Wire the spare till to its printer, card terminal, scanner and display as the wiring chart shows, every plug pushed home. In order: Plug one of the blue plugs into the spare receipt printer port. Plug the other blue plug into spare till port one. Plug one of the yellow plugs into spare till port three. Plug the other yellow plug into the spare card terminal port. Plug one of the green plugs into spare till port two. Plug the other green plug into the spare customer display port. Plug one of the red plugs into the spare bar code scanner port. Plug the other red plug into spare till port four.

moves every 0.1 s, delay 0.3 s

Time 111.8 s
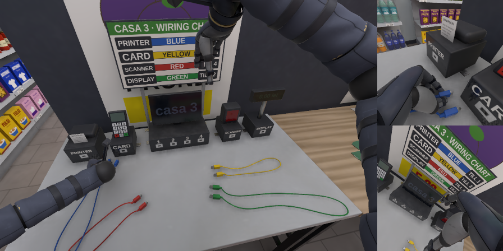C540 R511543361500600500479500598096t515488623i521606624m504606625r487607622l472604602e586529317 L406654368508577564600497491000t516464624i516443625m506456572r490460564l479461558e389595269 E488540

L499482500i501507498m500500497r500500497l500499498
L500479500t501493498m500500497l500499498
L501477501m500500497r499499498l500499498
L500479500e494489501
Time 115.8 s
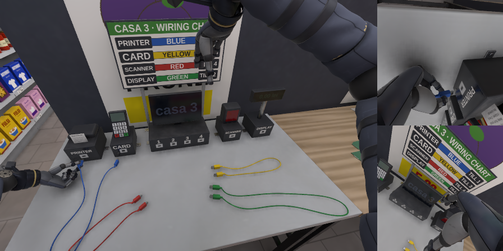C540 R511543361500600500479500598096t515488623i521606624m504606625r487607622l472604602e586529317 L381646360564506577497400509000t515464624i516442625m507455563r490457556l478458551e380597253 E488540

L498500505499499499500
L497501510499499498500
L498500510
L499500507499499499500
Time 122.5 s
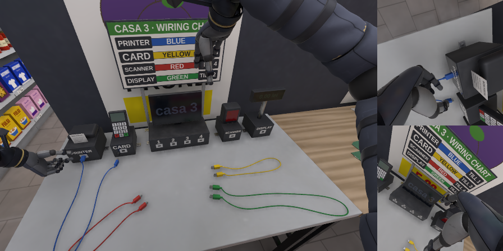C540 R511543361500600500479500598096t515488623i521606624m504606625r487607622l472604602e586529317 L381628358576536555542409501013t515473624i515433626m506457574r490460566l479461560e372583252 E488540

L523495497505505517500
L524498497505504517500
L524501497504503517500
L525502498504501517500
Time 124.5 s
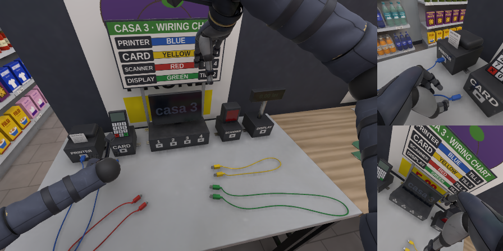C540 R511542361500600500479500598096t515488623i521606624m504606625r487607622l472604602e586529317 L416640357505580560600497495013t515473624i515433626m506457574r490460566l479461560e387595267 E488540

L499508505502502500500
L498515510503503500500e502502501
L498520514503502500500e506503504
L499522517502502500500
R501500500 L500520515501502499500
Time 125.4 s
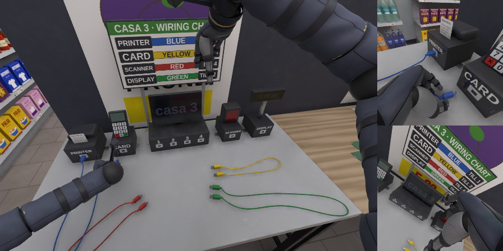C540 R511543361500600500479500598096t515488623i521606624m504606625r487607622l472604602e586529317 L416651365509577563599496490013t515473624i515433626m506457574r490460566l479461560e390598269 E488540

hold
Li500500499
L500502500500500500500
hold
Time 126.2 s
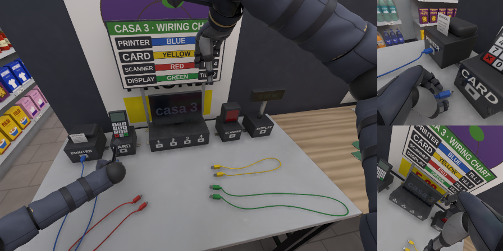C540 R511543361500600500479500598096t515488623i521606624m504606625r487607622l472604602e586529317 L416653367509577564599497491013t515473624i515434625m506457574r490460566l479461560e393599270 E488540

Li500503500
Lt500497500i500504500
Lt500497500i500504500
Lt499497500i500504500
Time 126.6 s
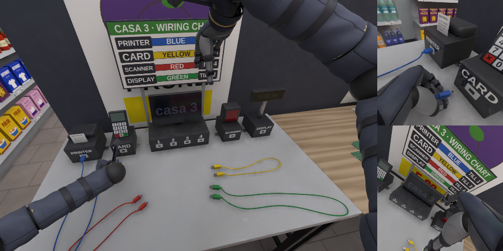C540 R511543361500600500479500598096t515488623i521606624m504606625r487607622l472604602e586529317 L416653367509577564599497491006t516468624i516437625m506457574r490460566l479461560e393599270 E488540

Lt499497500i500504500
Lt499496500i500505500
Lt500499500i500501500
Lt500492498i501508498m500500499r500500499l500500499
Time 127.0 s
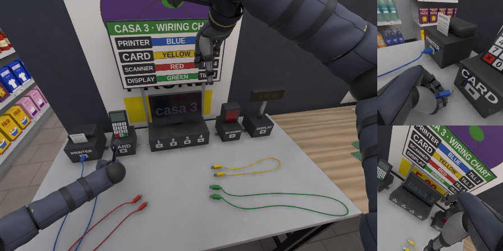C540 R511543361500600500479500598096t515488623i521606624m504606625r487607622l472604602e586529317 L416653367509577564599497490001t515465624i516440626m506457574r490460566l479461560e393599270 E488540

Lt501485495i502515495m500500497r500500497l500500497
Lt502481493i503519493
L500501500m500500497r500500497l501500497
L500497500m500500497r500500497l501499498
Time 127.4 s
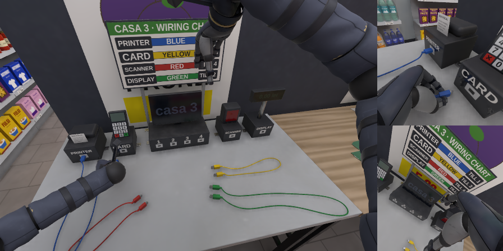C540 R511543361500600500479500598096t515488623i521606624m504606625r487607622l472604602e586529317 L416653367509577564599497490000t515464624i516442626m506457573r490460565l479461559e393599270 E488540

L500493500m500500497r500500497l501499498
L499486500t502485495i503515494m500500497r500500497l500500498
L500481500t501490497i502510497m500500497r500500497l500500498
L500477500t500492497i501508497m500500497l500500498e494490503
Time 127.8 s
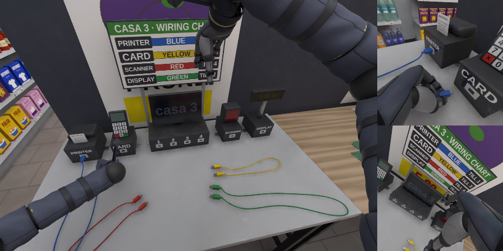C540 R511543361500600500479500598096t515488623i521606624m504606625r487607622l472604602e586529317 L416652367509577564599496490000t515463624i516443626m506456569r490460561l479460555e393599270 E488540

L500477500m500500497r500499498l500499498e494489503
L500480500i501509497e496492502
L500485500t501491498m500499498e497494501
L500492500r499499499l500499499
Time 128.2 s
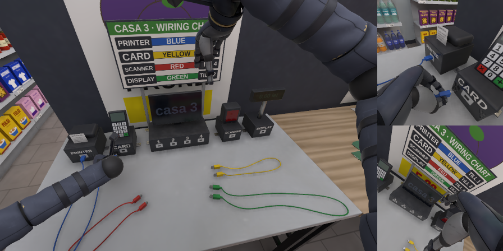C540 R511542361500600500479500598096t515488623i521606624m504606625r487607622l472604602e586529317 L416643367509577564599497491000t515464624i516442626m506456566r491460558l479460553e390595271 E488540

hold
R500500500
Lr500498499
L500499500
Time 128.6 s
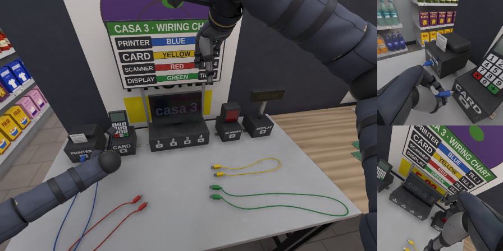C540 R511543361500600500479500598096t515488623i521606624m504606625r487607622l472604602e586529317 L416639367509577564599497491000t515464625i516442626m506455564r490459557l479459552e389593271 E488540

L502493500500500497500
L504487499499499493500
L508486499498499488500
L512488499497499484500
L515491500497499482500
L518494500497499482500
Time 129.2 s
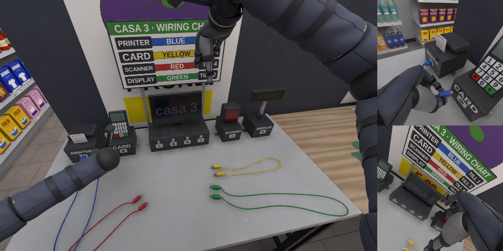C540 R511543361500600500479500598096t515488623i521606624m504606625r487607622l472604602e586529317 L418635367514576563599489491000t515463625i516442626m506455564r490457556l478458551e388592271 E488540

L521496499497499482500e501500502
L522497499497498482500
L523498500497498481500t502490497i502510497
L524501500497498481500t501491497i501509497
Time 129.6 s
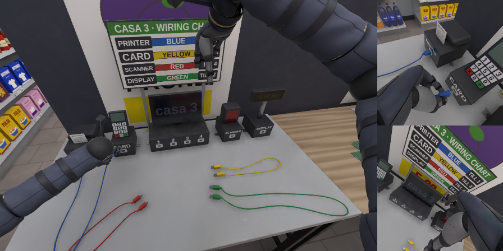C540 R511543361500600500479500598096t515488623i521606624m504606625r487607622l472604602e586529317 L426632367533573560592462494000t515463625i516442626m506455564r490457556l478458551e388592271 E488540

L525503500498498482500
L525504501499497482500i501509497
L525505501499497482500
L524507501499497482500e507510498
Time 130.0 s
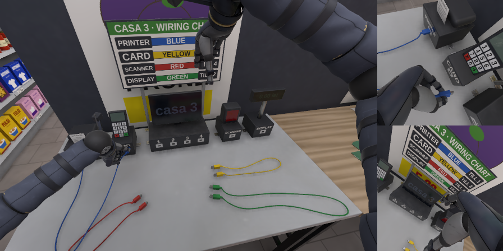C540 R511542361500600500479500598096t515488623i521606624m504606625r487607622l472604602e586529317 L437631367551563558578437500000t515463625i516442626m506455564r490457556l478458551e391596271 E488540

L523508502499496482500
L522508503500495482500i502510497
L521509503500495482500i501509497
L520510504500495482500
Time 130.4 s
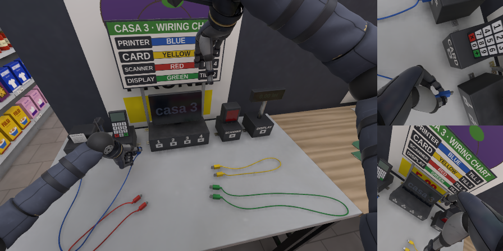C540 R511542361500600500479500598096t515488623i521606624m504606625r487607622l472604602e586529317 L448633367564548560558418504000t515463624i516442626m506455564r490457556l478458551e395601271 E488540

L518511504500494483500i501509497
L516511505501493483500
L514512506501492483500
L512513506500492484500
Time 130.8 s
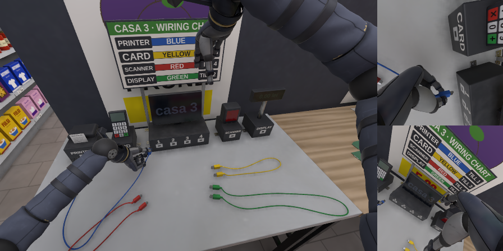C540 R511543361500600500479500598096t515488623i521606624m504606625r487607622l472604602e586529317 L458637369569530565532406509000t515463624i516442626m506455564r490457556l478458551e400608268 E488540

L509511506500493486500
L506510506501494488500e509508496
L504511508501496493500e508504501
L502512509
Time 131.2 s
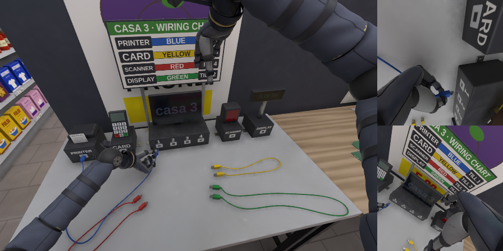C540 R511543361500600500479500598096t515488623i521606624m504606625r487607622l472604602e586529317 L464641372567513574507401511000t515463624i516442626m506455564r490457556l478458551e406615265 E488540

L501507506
L500502502
hold
hold
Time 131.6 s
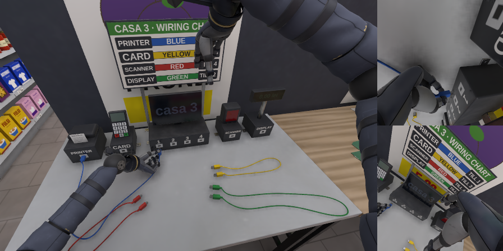C540 R511543361500600500479500598096t515488623i521606624m504606625r487607622l472604602e586529317 L465646376564506577498401510000t515463624i516442626m506455564r490457556l478458551e410616266 E488540

L499500505498498498500
L498500509497497497500
L499500509498498497500
L499500507499499498500
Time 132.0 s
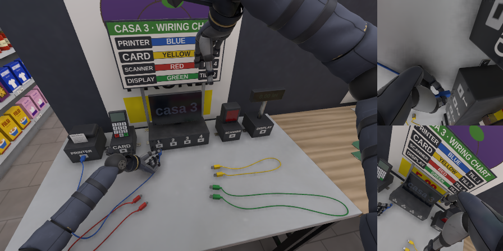C540 R511543361500600500479500598096t515488623i521606624m504606625r487607622l472604602e586529317 L465646377564506577497401510000t515463624i516442626m506455564r490457556l478458551e410615267 E488540

hold
hold
hold
L500500501
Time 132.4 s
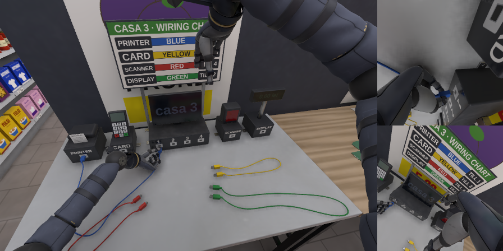C540 R511543361500600500479500598096t515488623i521606624m504606625r487607622l472604602e586529317 L465646380562506578493401513000t515463624i516442626m506455564r490457556l478458551e412615269 E488540

L500501502
L499500503
L499500503
L499500503
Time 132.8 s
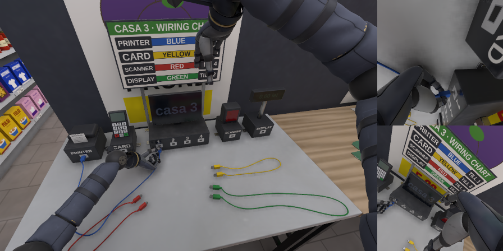C540 R511543361500600500479500598096t515488623i521606624m504606625r487607622l472604602e586529317 L465646380562506578493401513000t515463624i516442626m506455564r490457556l478458551e412615269 E488540

L500499503
L500499503
Lt502490497i502511496
Lt502488496i502513495
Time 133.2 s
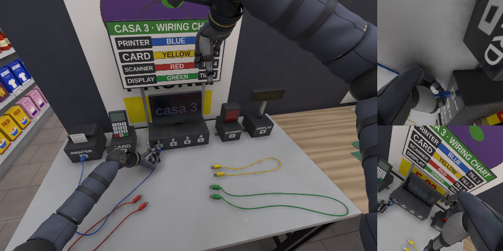C540 R511543361500600500479500598096t515488623i521606624m504606625r487607622l472604602e586529317 L464646382562506578493401513000t514463624i516442626m506455564r490457556l478458551e413614271 E488540

Lt503487496i503514495m500500499
Lt503482494i503519493
L499498504t505472488i506528487m500501500
L499497507t506468484i507533483m500500501
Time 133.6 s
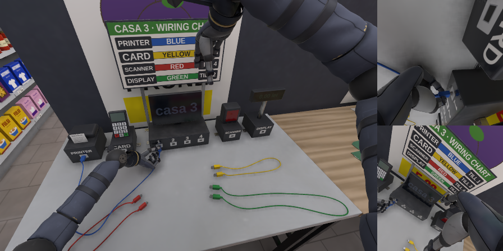C540 R511543361500600500479500598096t515488623i521606624m504606625r487607622l472604602e586529317 L464646382562506578493401513000t513463624i516442626m506455564r490457556l478458551e413614271 E488540

L499497509t506468484i507534482m500499500
L499497510m500499499
L498496509
L498496508501499500500
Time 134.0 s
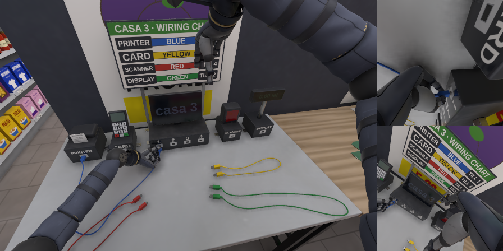C540 R511542362500600500479500598096t515488623i521606624m504606625r487607622l472604602e586529317 L464646383562507578493401514000t512460624i516442626m506455564r490457556l478458551e414613272 E488540

hold
hold
L499495509t509468484i508536480
L499494510t509467483i508538479
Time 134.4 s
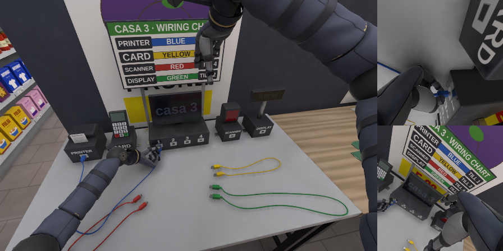C540 R511542362500600500479500598096t515488623i521606624m504606625r487607622l472604602e586529317 L464646384562507578493401515000t511460623i516441626m506455563r490457556l478458551e414613273 E488540

L498493511t509467482i508538478
L499492509
hold
Lt509469484
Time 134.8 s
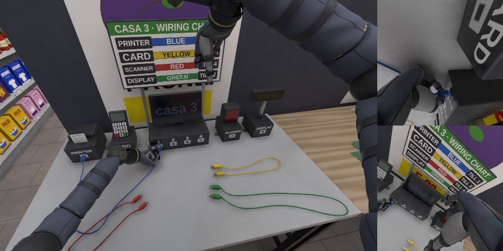C540 R511542361500600500479500598096t515488623i521606624m504606625r487607622l472604602e586529317 L464646385562508578493401515000t511459623i515440626m506455563r490457556l478458551e414612274 E488540

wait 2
L500498504
L500502500
L500502499
L500501498
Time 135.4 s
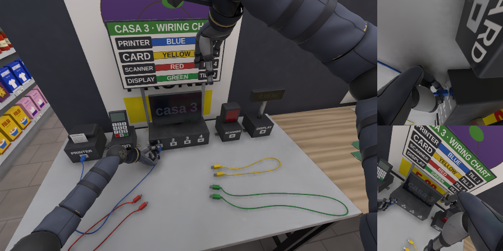C540 R511542362500600500479500598096t515488623i521606624m504606625r487607622l472604602e586529317 L464646385562508578494401515000t511457622i515439626m506455563r490457556l478458551e414612274 E488540

hold
Lt506475487i506534483r500499499l500500499
Lt505482493i504526489m500500499r500499498l500499499
Lt505486495i503521492
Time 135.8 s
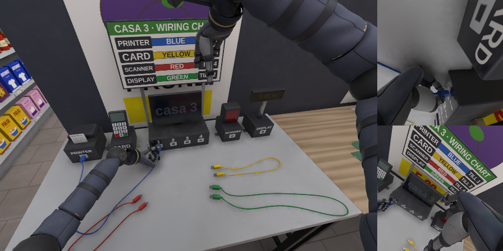C540 R511543361500600500479500598096t515488623i521606624m504606625r487607622l472604602e586529317 L464646384561506579493401513000t512459623i516440626m506455563r490457556l478458551e414613272 E488540

hold
Ri499500500m500493500r500499500 Lt504484494r499500500l500501500
Ri497500500m500467494r500480501l501492504 Lm500500501
Ri495500500m501445473r501448487l503463506
Ri495500500m502450457r502438457l507439486
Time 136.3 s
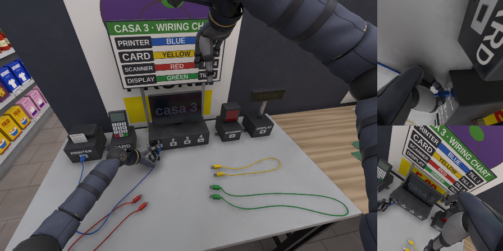C540 R511543361500600500479500598096t515488623i521606624m504606625r487607622l472604602e586529317 L464646384561506579493401513000t512461624i516441626m506455562r490456555l478457550e414613272 E488540

Rm502473461r502459447l506447460
Rl505474456
Rm500498493r501499488l500497474
Rm500499495r500500498l500500492
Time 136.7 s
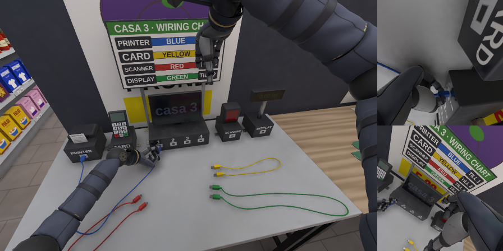C540 R511543361500600500479500598073t515488623i516605624m505547591r489544594l476551600e586529317 L464646384561506579493401513000t512461624i516441626m507455562r489456555l478458550e414613272 E488540

Rr500500498
Rr500501497l500500496
Rm500500499r500500498l500501497
Rr500500498l500501497
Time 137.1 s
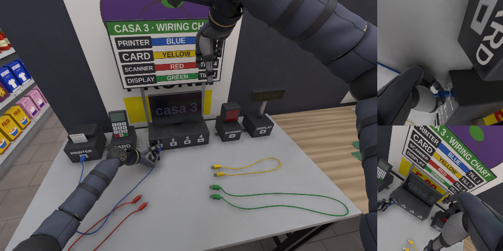C540 R511543361500600500479500598072t515488623i515605624m506544576r490540570l479539564e586529317 L464646384561506579493401513000t512461624i516441626m507455562r489456555l478458550e414613272 E488540

Rt500503501i500497501 Lt502491497i502510497
Lt499500500i500501500
Ri500498501 Lt500502500i500499500
Lt500503500i499498500
Lt501503500i500497500
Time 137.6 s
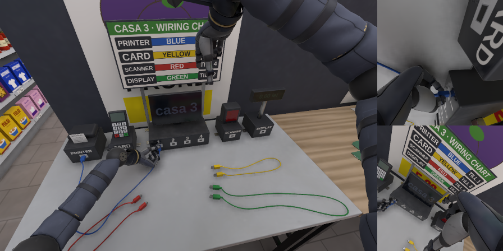C540 R511543361500600500479500598070t515489623i515604624m506543575r490540566l478539560e586529317 L464646384561506579493401513000t512461624i516441626m507455562r489456555l478458550e414613272 E488540

Lt501508500i499493499m500500502r500501502l500501501
Lt502509500m500502507r500502506l500501503
Lt502507500i499496499m500501504r500502504l501502506
Li500499500m500501506r500502506l501500504
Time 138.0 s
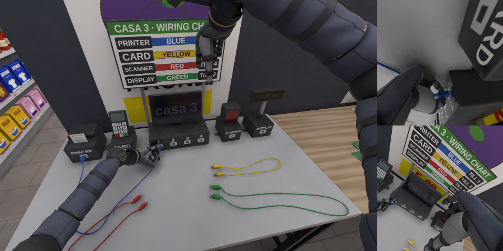C540 R511543361500600500479500598068t515491624i515603625m506543575r490540566l478539560e586529317 L464646384561506579493401513003t512464624i515438626m507455563r489456555l478458550e414613272 E488540

Lt501501500i500501500m500500505r500500504l501500502
R499502501497498502500t500508501i500492501 L498500499m500500505l500500502
R496507504491495505500t500512501i500488501 L494500497r500500502
R497515506487493507500t500512500i500488500 L489501494m499500502r500500502
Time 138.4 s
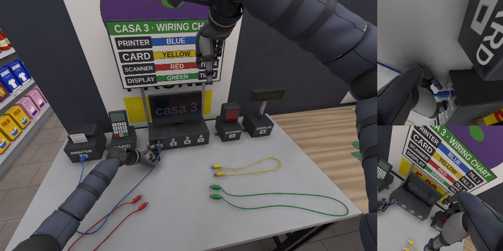C540 R511543361500600500479500598067t515491624i515603625m506543575r490540566l478539560e586529317 L464646384561506579493401513013t514473624i515432625m507456568r490459561l478460555e414613272 E488540

R502525506487493509500t500509499i500490499 L485502492l501500502
R508536505488494510500t500509500i500490500 L485494489502502501500m500500501r500500502
R514544503488495511500t500512500i500488500 L489479485507506502500e478498485
R518549502490497512500t500511500i500487500 L492473483511509503500r500501501l500501501e476497483
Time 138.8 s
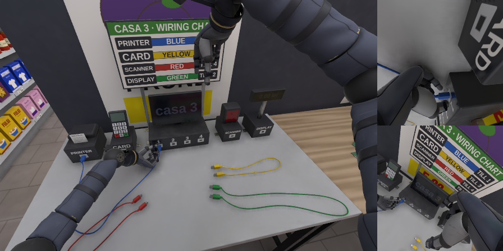C540 R509548363493599485471512595048t515503625i515589626m506543575r490540566l478539560e588536318 L460647382561506579493401513013t514473624i515433626m506456573r490459565l478460557e411614269 E488540

R519550503492499512500t500509500i500488500 L491477483514510505500
R520550502494500511500t500508500i500495500 L488481482515510505500
R520551502495501510500t500508500i500495500 L485484480515510505500l501500500
R520550502497503509500t500507498i501490498m500500499r500500499l501500499 L483484479515510506500
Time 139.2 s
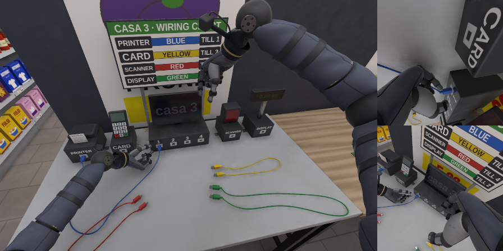C540 R515567364477592469462521590028t515516625i515575625m506543575r490540566l478539560e599551314 L455638375568500573498400502013t514473624i515433625m507456574r490460566l478461559e401613262 E488540

R521550501498504509500t500502500i500497500m500501500r500499500l501500500 L482484478516509507500
R522550501499504509500t500508498i500492498m500500499r500500499 L480485476516509507500
R522550501500505509500t501519495i502484495m500500497r500500497l500500498 L479486474515508507500
R523549501501507508500t499499501i499503501m500500501r500500501l500500501 L478487474515508508500
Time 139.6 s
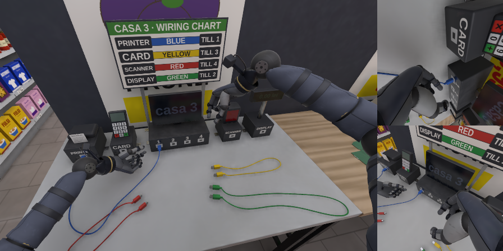C540 R523590364463585464461521590014t516525624i516565625m506543574r490540566l479539559e610563305 L449630366579491561506403479013t514473624i515433625m507456574r490460566l479461559e392613251 E488540

R523549500503508507500i499509502r500500501l500500501e518509476 L477487474515508509500
R524548499504509506500t499489503m500500502r500500502 L476488473515507510500
R525548499505511506500 L476489472514507510500
R523544498506511504500 L476489473514507511500
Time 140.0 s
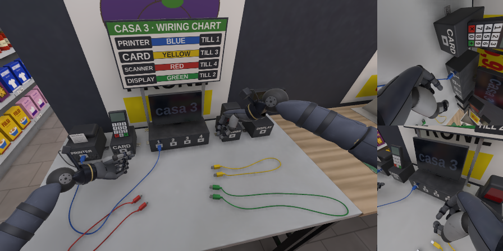C540 R532609365451580467466517592000t516536622i517556623m506543572r490540564l479539558e616570297 L441625355586489550512410458013t514473624i515433625m507456574r490460566l479461559e386611242 E488540

R521537496506510502500 L476490474514507512500
R514530497505508501500 L476491474513507512500
R505524498 L476491474512507512500
R499515500 L477492476512506513500
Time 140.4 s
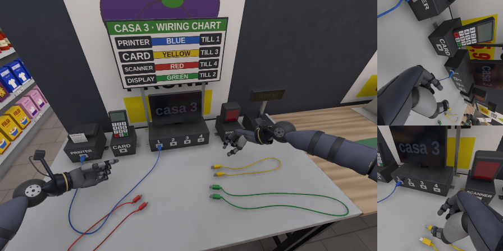C540 R543632365440578483481507598015t515526625i515568625m506544574r490540566l479539560e623573286 L429619342593495537521426436013t514473624i515433625m507456574r490460566l479461559e378605226 E488540

R499506501 L479493477512506513500
L480493478511507513500
R500500499 L481493479510507514500
L482493480510506515500
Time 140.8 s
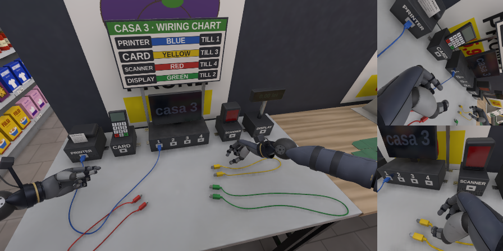C540 R545640364438578489486503599015t515525625i515568625m506544574r490540566l479539560e623575285 L418616330596508528527445421013t514473624i515433625m507456574r490460566l479461559e375600215 E488540

L483495481510507515500
L484496482510507515500
L486496484509507515500e498491487
L488495486508507515500
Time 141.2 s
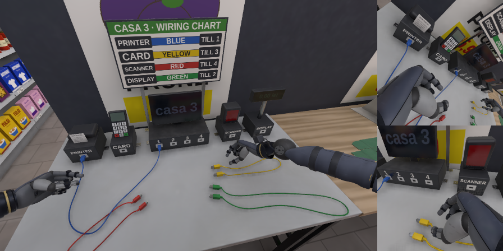C540 R545641364438578489486503599015t515525625i515568625m506544574r490540566l479539560e623575285 L410613320594525521529465411013t514473624i515433625m507456574r490460566l479461559e373596207 E488540

L489496487508507515500
L490497488508508515500
L492497490507508515500
L493498492507508515500
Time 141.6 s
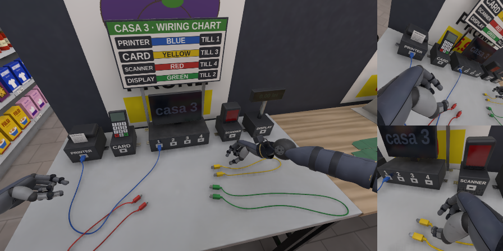C540 R545641364438578489486503599015t515525625i515568625m506544574r490540566l479539560e623575285 L403612313588544516526484405013t514473624i515433625m507456574r490460566l479461559e373592202 E488540

L495499494507508515500
L497499495506508514500
L499499497505507513500
L500499499504505510500
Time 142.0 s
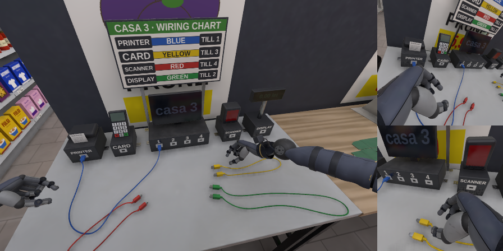C540 R545641364438578489486503599015t515525625i515568625m506544574r490540566l479539560e623575285 L399612309577562512516500401013t514473624i515433625m507456574r490460566l479461559e373591200 E488540

L500500499503504507500
L500500499502503505500
hold
hold
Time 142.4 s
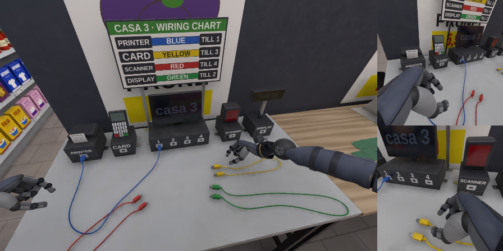C540 R545641364438578489486503599015t515525625i515568625m506544574r490540566l479539560e623575285 L398612308566574511505509401013t514473624i515433625m507456574r490460566l479461559e372590200 E488540

R495507500499499501500
R489515500499498502500
R484520500500498503500
R483521500500498502500
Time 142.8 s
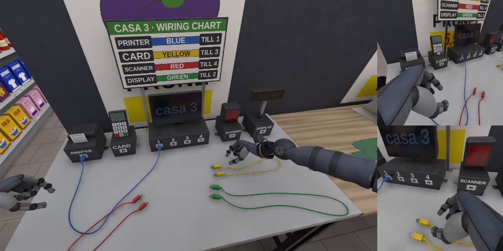C540 R545641364438578488486503599015t515525625i515568625m506544574r490540566l479539560e622576286 L398612308564576510503511401013t514473624i515433625m507456574r490460566l479461559e372590200 E488540

R485519499500499501500
R488515498
R492511498
R494506499
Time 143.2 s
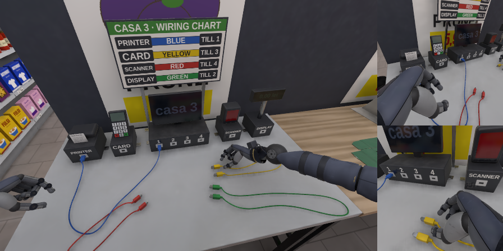C540 R538650364436576485482504598015t515525625i515568625m506544574r490540566l479539560e618583289 L398612308564576510503511401013t514473624i515433625m507456574r490460566l479461559e372590200 E488540

R497503499
hold
R500502499
Ri499501501
